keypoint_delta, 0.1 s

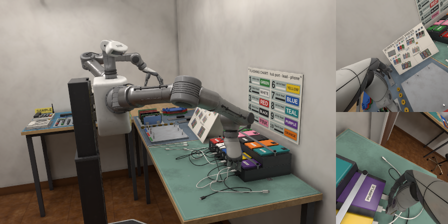R 276 570 1185, -1 91 42, 0 42 -91, 0, tips 18 39 122, 22 54 123, 7 48 68, -11 47 61. L -121 300 1985, 0 100 0, -97 0 -24, 104, tips 9 10 133, 25 -112 135, 6 -113 135, -11 -113 131. Base. Camera 633, -1 24 97, 100 5 0

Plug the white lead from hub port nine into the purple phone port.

R507499502501500501502500501t500508497i500492495m500500501r500500500 L501500500500500501500501501 B500500500
